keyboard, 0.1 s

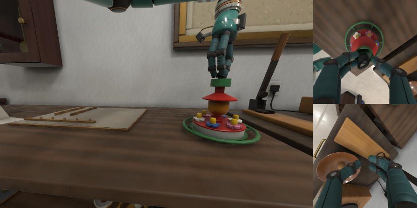R 520 -16 294, -13 92 38, -53 -39 75, 15, tips 0 -17 145, 12 16 147, -12 16 147. L 191 -40 316, 0 100 -1, 77 1 64, 29, tips 0 23 146, 12 -22 146, -12 -22 146. Base. Head 31 10. Camera 144, 0 17 99, 100 0 0

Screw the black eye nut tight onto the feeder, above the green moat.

R> x1 L> q12 x1
